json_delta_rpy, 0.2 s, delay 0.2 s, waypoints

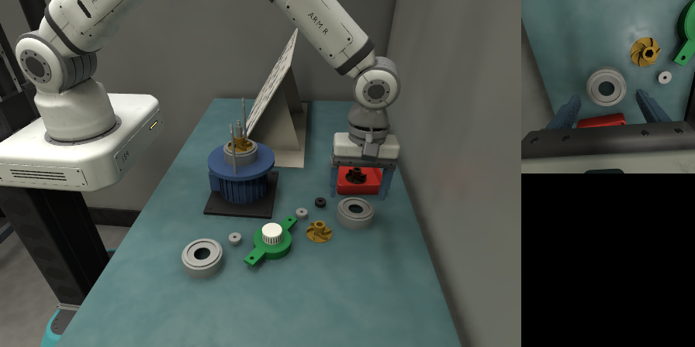R 681 -78 71, 0 0 -100, -100 -1 0, 85. Base. Camera 581 -628 491, -14 81 -57, 99 15 -3

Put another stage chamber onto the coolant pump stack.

{"arm": {"position": {"x": 1.5, "y": 1.3, "z": -2.7}, "rotation": {"roll": -0.3, "pitch": -0.2, "yaw": 0.1}}, "base": {"forward": 0.5, "left": 0.0, "turn_left": 0.0}}
